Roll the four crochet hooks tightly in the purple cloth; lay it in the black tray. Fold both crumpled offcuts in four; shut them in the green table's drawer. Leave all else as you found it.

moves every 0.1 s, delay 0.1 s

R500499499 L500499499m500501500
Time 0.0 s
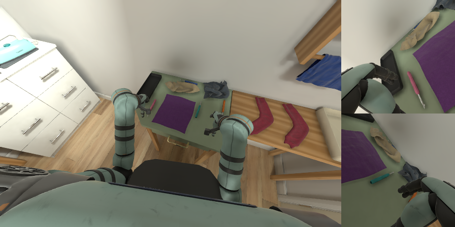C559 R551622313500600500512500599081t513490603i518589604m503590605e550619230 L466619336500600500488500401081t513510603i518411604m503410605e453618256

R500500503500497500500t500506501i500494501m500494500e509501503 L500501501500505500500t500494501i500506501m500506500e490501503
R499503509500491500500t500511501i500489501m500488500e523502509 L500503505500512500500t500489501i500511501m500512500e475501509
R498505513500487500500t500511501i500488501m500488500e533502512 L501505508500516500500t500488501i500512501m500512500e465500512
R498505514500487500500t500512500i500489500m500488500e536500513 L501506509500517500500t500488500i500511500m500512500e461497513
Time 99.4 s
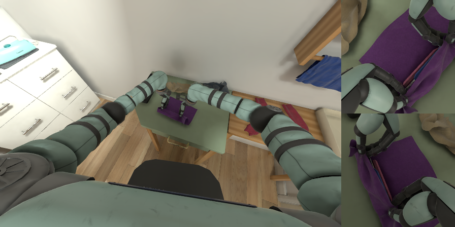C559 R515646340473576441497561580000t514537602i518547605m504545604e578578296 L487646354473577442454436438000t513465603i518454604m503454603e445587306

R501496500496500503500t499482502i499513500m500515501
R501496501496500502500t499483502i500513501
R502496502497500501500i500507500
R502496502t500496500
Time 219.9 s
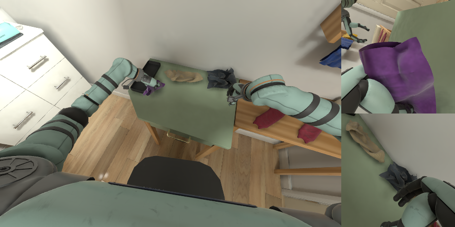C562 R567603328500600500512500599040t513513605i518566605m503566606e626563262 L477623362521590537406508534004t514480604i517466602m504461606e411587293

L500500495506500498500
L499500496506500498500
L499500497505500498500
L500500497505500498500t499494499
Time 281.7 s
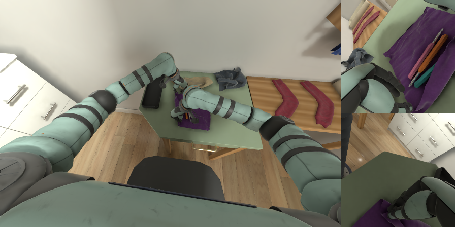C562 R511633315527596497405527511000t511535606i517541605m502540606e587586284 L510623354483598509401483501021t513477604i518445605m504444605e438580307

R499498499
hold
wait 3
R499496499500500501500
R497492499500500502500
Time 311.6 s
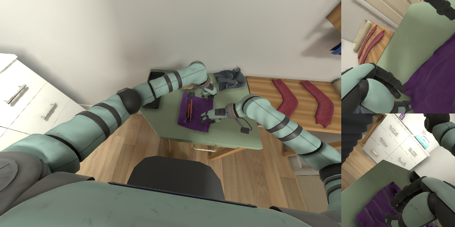C562 R542623309485599503403484519018t513524605i518555605m503555605e619586250 L546623346495598520401492514017t513475604i518446605m504446605e462577306

R491496503501501503500 L485494507499499506500
R491496503 L485494506499500506500
R491496504500500502500 L485494506499500506500
R490496504501500502500 L486495506499499506500
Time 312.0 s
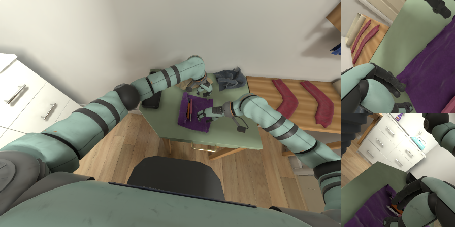C562 R539622311481598504404481520024t512521605i518558605m503558605e617588252 L540622349486597518402483514020t513477604i518445605m504445605e461574308

R489497504501501502500 L487498506499500506500
R488498505501501502500 L489500505499500506500
R488498506501501502500 L490501504500500506500
R487498507501501503500 L490501503500500506500
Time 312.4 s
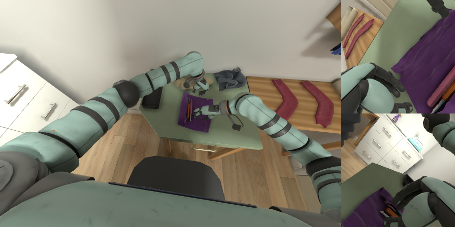C562 R534622313478597505405478520024t512521605i518558605m503558605e615589254 L534622352477596516404475514020t513477604i518445605m504445605e462571310

R487499507500502503500 L489501503500501506500
R488499506 L489501504501501505500
R488498506501501502500 L490501504501500505500
R488498506501501502500 L491501504500500506500
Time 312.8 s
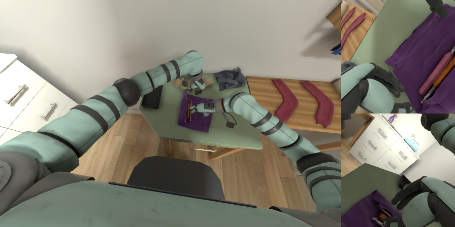C562 R529622316475597505406474522024t512521605i518558605m503558605e611592257 L530623354469594517407467515020t513477604i518445605m504445605e463570310

R493498503501501501500 L494500502
R497499500
hold
hold
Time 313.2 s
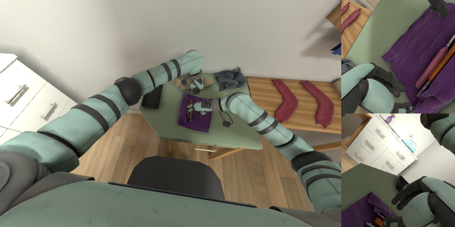C562 R526622318473596507407472523024t512521605i518558605m503558605e609593258 L528623355465592517408463515020t513477604i518445605m504445605e464569310

hold
hold
hold
R500499500
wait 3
L496501501501499502500t500505500i500495500m500495499
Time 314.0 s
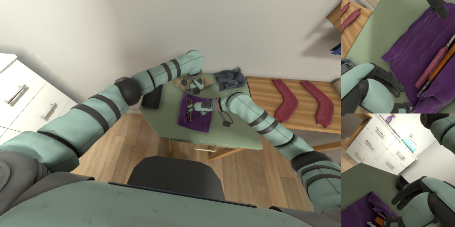C562 R527622318473596507407472523024t512521605i518558605m503558605e609593258 L528623355465592517408463515020t513477604i518445605m504445605e464569310

L493504504501499504500m500495499
L492505506501498504500m500495500
L493505506501498504500
L493505505501498504500
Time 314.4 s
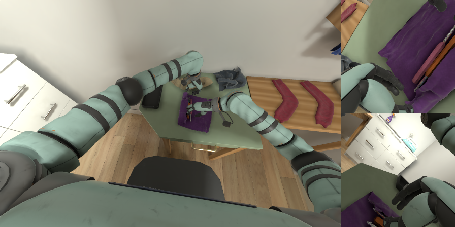C562 R527622318473596507407472523024t512521605i518558605m503558605e609593258 L526626357461590517410459513029t513481604i518440605m504440605e466568310

L493505504501498504500
L495506502501499503500
L497506500
L498506499
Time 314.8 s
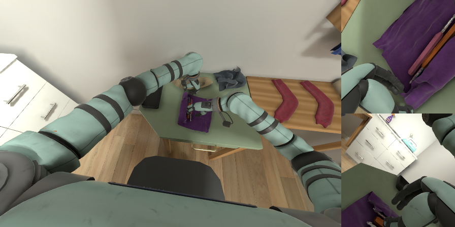C562 R527622318473596507407472523024t512521605i518558605m503558605e609593258 L523629359455588517412453510030t513482604i518440605m504439605e469567309

L498506499
L498506498
L499505498
L499503498
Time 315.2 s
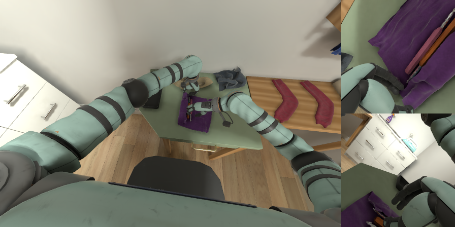C562 R527622318473596507407472523024t512521605i518558605m503558605e609593258 L523632359455588517412453510030t513482604i518440605m504439605e470569308

hold
L496498499
L493498499
L492498499
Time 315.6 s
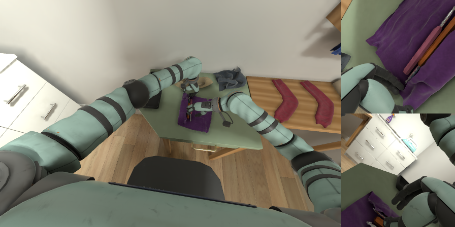C562 R527622318473596507407472523024t512521605i518558605m503558605e608593258 L523633359455588517412453510030t513482604i518440605m504439605e470569308

L491498499
L492498499
L493498499
L493496499
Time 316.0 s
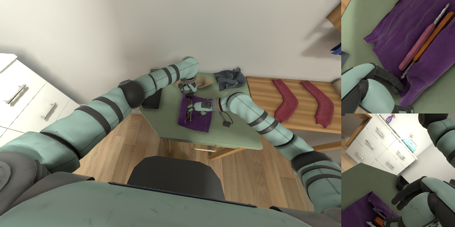C562 R527622318473596507407472523024t512521605i518558605m503558605e609593258 L520633359455588517412453510030t513482604i518440605m504439605e466570308

L494495498
L494495497
L494495497
L495494497
